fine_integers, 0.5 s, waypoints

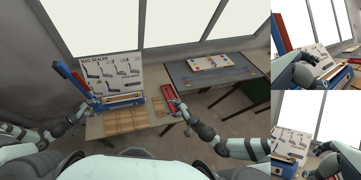R 383 -164 196, 33 72 -60, 86 3 51, 49, tips 12 8 104, 20 70 105, 6 70 105, -9 34 55. L 353 228 191, 33 -71 -62, -87 3 -50, 49, tips 13 -8 104, 20 -70 106, 5 -70 106, -8 -34 55. Base. Head 4 57. Camera 122 5 759, 54 4 -84, 7 -100 0
38284,-16410,19551,-16150,-20977,-12807,4939,1247,822,10441,2035,6999,10505,557,7042,10489,-853,3366,5524,35267,22834,19127,16333,-21008,12591,4923,1274,-835,10447,2036,-7015,10550,512,-7021,10552,-810,-3385,5508,0,0,0,694,9939

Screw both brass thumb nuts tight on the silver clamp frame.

done
